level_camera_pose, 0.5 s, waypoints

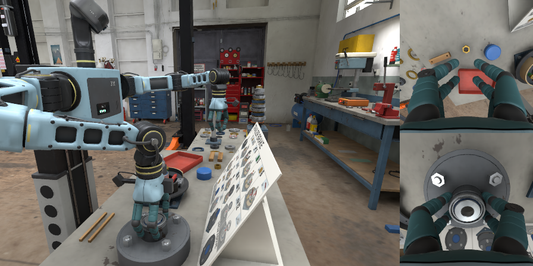R -117 347 452, 0 100 0, 15 0 99, 48, tips 19 -31 130, 19 34 131, -19 34 131, -19 -31 131. L 81 218 939, 0 100 0, -51 0 -86, 25, tips 19 21 131, 19 -21 132, -19 -21 132, -19 20 131. Base. Camera 1258, 0 25 97, 100 1 0
R471587363500600500515500599048t500500500i500500500m500500500r500500500 L520554485500600500449500414025t500500500i500500500m500500500r500500500 B500500500

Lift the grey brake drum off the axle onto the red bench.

R471587364500600500515500599059t500492500i500507500m500507500r500492500
